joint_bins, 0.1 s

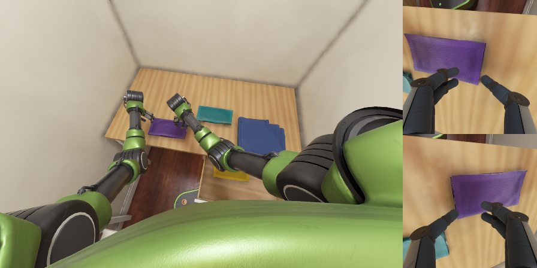R joints -26 24 70 -18 -108 -47, 575 10 927, 15 27 -95, 30 90 31, 40, tips 0 -29 146, 12 28 147, -12 28 146. L joints -1 28 64 -24 -81 -107, 653 223 927, -3 -24 -97, 34 91 -24, 40, tips 0 29 146, 12 -28 146, -12 -28 147. Torso joints 758. Base. Head -12 64. Camera 96 -12 1742, 43 -9 -90, -21 -98 0

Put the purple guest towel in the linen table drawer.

128 128 131 128 126 127 81 128 128 128 128 128 128 128 128 128 128 128 131 128 125 127 80 128 128 128 128 128 128 128 128 128 121 128 128 128 128 128
